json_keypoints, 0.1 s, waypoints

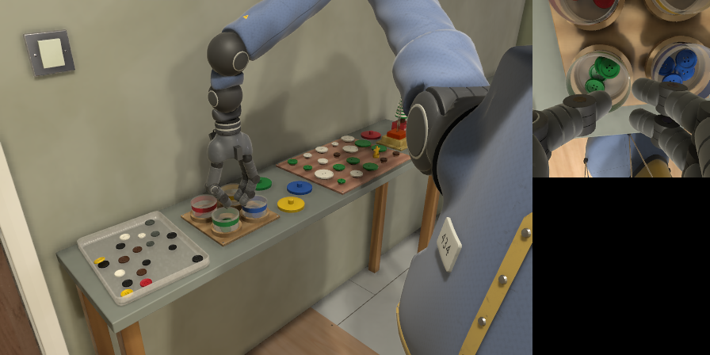R 444 -576 94, -1 -1 -100, -86 -50 1, 16, tips 0 -20 177, 15 19 178, -15 19 178. Base. Camera 387 376 612, -2 -90 -44, -100 4 -3
{"arm": {"points": [444.8, -574.1, 214.2, 459.7, -566.6, 94.0, 428.5, -584.8, 94.4], "thumb": [0.0, -20.1, 176.6], "index": [15.2, 18.6, 178.2], "middle": [-15.2, 18.6, 178.3]}, "base": [0.0, 0.0, 0.000]}

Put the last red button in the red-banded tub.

{"arm": {"points": [473.3, -544.1, 215.1, 489.2, -536.7, 95.0, 456.8, -553.7, 95.2], "thumb": [0.0, -20.3, 177.2], "index": [15.2, 18.1, 177.8], "middle": [-15.2, 18.0, 177.9]}}
